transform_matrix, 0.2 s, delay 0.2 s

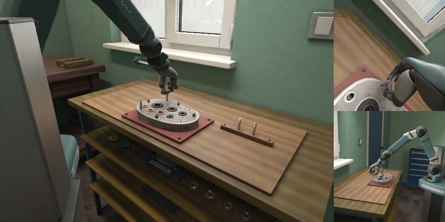R 395 -430 81, 0 0 -100, 59 -81 0, 0, tips 15 36 106, 19 53 108, 6 45 69. Base. Camera -421 -224 385, 89 -22 -41, -24 -97 1
matrix: 0.809 0.588 0.004 0.395 0.588 -0.809 0.001 -0.430 0.004 0.001 -1.000 0.081; gripper: 0.000; thumb: 0.015 0.036 0.106; index: 0.019 0.053 0.108; middle: 0.006 0.045 0.069
base: 0.000 0.000 0.000

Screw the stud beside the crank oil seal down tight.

matrix: 0.809 0.588 0.003 0.394 0.588 -0.809 0.001 -0.430 0.003 0.001 -1.000 0.080; gripper: 0.003; thumb: 0.013 0.034 0.106; index: 0.024 0.057 0.107; middle: 0.006 0.045 0.068
base: 0.000 0.000 0.001
